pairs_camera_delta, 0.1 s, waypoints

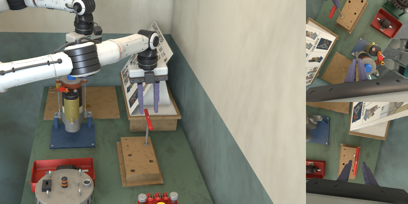R -15 26 1371, 2 88 48, 99 -9 13, 39. L -255 -101 1435, -7 88 47, -64 32 -70, 9. Base. Camera 846, 7 -88 -47

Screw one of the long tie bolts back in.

R: position x=+0 y=+0 z=-1 rotation rx=+0.0 ry=-0.4 rz=-0.3 | L: position x=+1 y=+1 z=-3 rotation rx=-4.1 ry=+47.0 rz=+25.2 grip=-9 | base forward=+0 left=+0 turn_left=+0.0
